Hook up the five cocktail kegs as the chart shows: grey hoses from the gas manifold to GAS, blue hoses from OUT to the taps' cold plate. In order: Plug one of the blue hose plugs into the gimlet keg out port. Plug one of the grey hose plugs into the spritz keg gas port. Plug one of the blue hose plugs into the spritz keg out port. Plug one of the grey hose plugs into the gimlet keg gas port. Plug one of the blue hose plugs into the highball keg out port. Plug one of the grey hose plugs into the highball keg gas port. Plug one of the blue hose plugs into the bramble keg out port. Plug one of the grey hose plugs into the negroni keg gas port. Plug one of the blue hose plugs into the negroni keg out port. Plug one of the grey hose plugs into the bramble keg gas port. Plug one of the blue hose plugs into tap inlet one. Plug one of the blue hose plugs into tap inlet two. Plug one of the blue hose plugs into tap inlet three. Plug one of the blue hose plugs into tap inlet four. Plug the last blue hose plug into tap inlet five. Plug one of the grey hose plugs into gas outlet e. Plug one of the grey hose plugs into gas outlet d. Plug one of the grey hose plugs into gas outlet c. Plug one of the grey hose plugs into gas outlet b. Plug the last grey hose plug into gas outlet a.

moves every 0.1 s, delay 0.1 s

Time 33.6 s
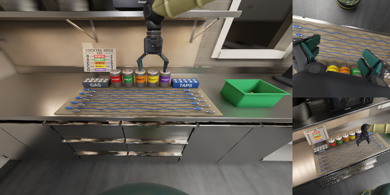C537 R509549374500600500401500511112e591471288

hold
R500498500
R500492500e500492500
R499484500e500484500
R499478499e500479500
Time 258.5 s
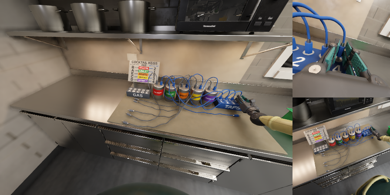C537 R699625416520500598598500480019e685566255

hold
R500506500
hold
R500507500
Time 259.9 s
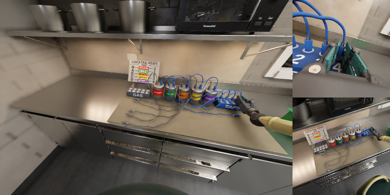C537 R699627416520501598598500480019e685567256

R499515501
hold
hold
R499518501
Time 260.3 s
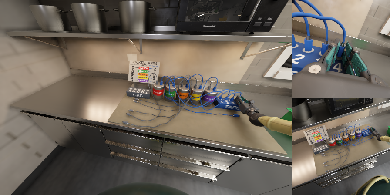C537 R699627416520501598598500480019e685567256

R499521502
R499521502495499502500
hold
hold
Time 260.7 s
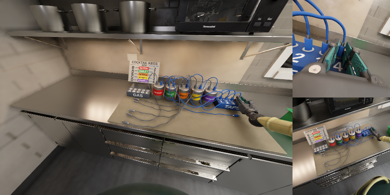C537 R699628416520501598598499480019e685567257

hold
R499509501498499502500
R499502501500499501510
R499500501500499501508
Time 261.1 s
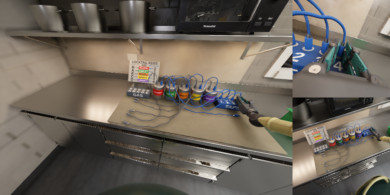C537 R699628415520500598598499480020e684567255

R499500501
R501500500
R500499499
R500494499
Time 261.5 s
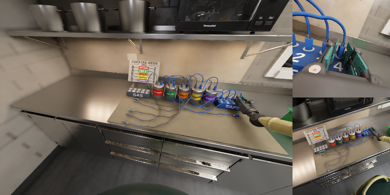C537 R699628415520501598598500480027e685567254

R500490500501500500500
R499491500
hold
hold
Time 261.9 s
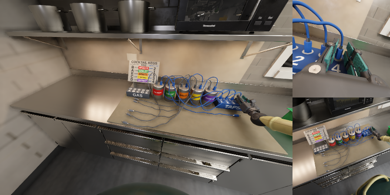C537 R698626415520500598598500480027e684567253

R498499500500500500473
R497499501
hold
hold
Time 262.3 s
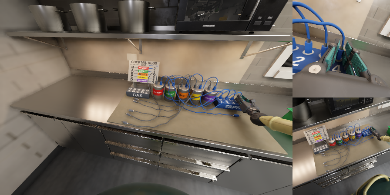C537 R698626415520500598598500480018e684567254

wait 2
R498505500
R498510500499500501500
R498514501497500501500
R498516501
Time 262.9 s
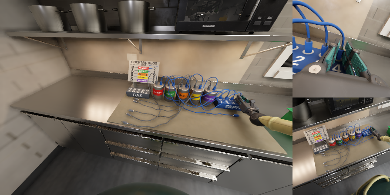C537 R698626416520499598598500480018e684567255

R498517500
R499517500496499502500
hold
hold
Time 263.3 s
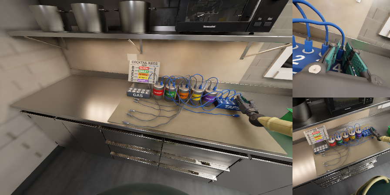C537 R699627416520499598598499480019e685567256

R498507501498499502500
R498501501499499501500
R498498501
R498497501500499501500
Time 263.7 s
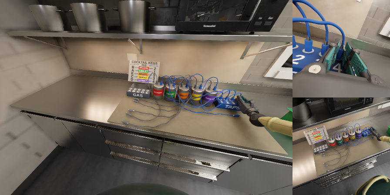C537 R698627415520499598598499480018e684567254

R498497500
hold
hold
R498497500500500500511
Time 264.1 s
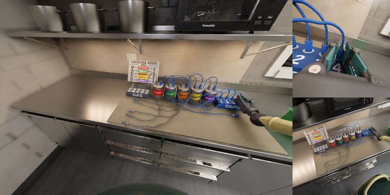C537 R697627415519500598598500481018e683567254

hold
hold
hold
R496499494
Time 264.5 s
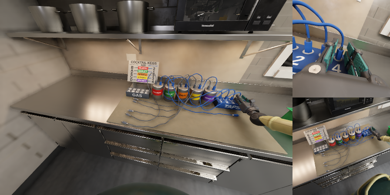C537 R696626415519500598598500481030e682567254

R494499483
R492498469499499499500
R490496458497496499500
R489494456494492498500
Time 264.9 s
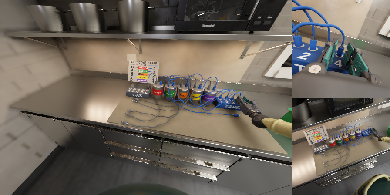C537 R695625406518501598598499482030e687572238

R489492462492488496500
R491493473492488496500
R494495486494491497500
R496496493496494498500
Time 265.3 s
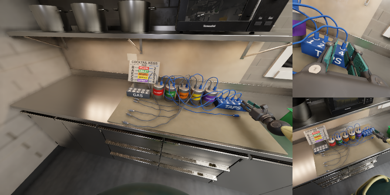C537 R691623392504511599600494496030e688585219

R496496495497496498500
R496495493497496498500
R494494494497496498500
R491494495497496498500e497523490
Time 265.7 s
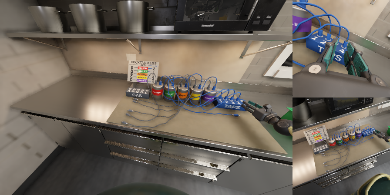C537 R690623390498516599600492503030e684587216

R486494496497494497500e496532490
R482492493494489495500e495541490
R480491490492484493500e495541492
R484491489492483493500e496532495
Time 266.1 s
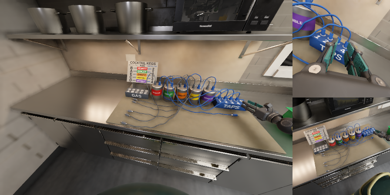C537 R685622389489522597598488514030e682595214

R488492490492484493500e499511502
R491495492492484493500e501495505
R491495494492484492507e503480511
R493497494493485491500e504472512
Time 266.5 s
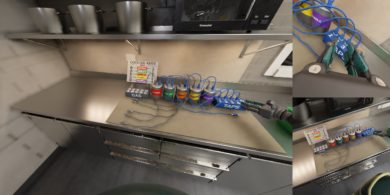C537 R680620386469536588590481539030e682591217

R493497495493485491500
R492499496492485491500
R491498499492485491500
R491502500492486490500
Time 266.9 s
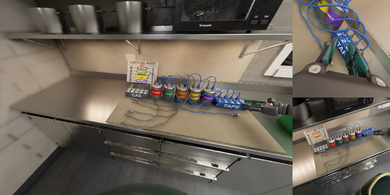C537 R678619385457549576576474560037e683576224

R493502500492487489500
R493503500492488488500
R494503501492488487500
R494505501491489487500
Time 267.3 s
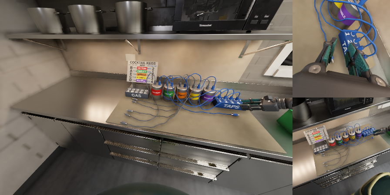C537 R676619385453564561558470576037e681561234

R494505502491490487500
R495506502491491486500
R496507501490491486500
R496507502490492486500
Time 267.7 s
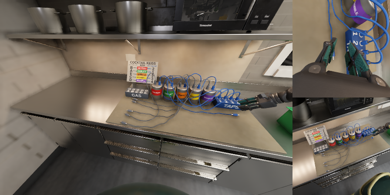C537 R675622386460580545540471587037e677547245

R496507503490492486500e489479529
R497509502489493486500e488481530
R498510502489494486500
R498511503489494486500
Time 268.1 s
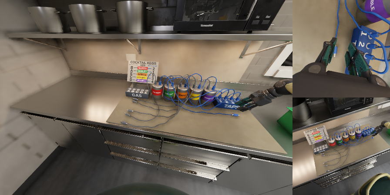C537 R675624387474592528524478595037e673536257

R499512503489494487500
R500514502488495488500
R501514501489496490500
R502515501491497492500
